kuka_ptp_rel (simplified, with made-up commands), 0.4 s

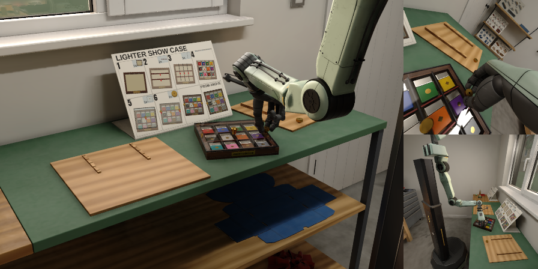R joints 57 5 90 -36 -87 78, 231 -455 50, 0 -1 -100, -71 -70 1, 19, tips 19 37 148, 31 75 150, 8 74 150, -13 49 80. Torso joints 773. Base. Camera 339 965 629, 7 -91 -40, -100 -8 1

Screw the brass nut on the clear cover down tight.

PTP_REL {A1 -0.54, A2 2.92, A3 -3.55, A4 -0.64, A5 -5.40, A6 7.79}
GRIP(0.0)
SET_thumb({thumb_x 3.4, thumb_y 28.8, thumb_z -11.3})
SET_index({index_x -1.9, index_y -12.2, index_z -5.2})
SET_middle({middle_x -1.0, middle_y -12.9, middle_z -7.1})
SET_ring({ring_x 0.0, ring_y 0.0, ring_z -4.3})
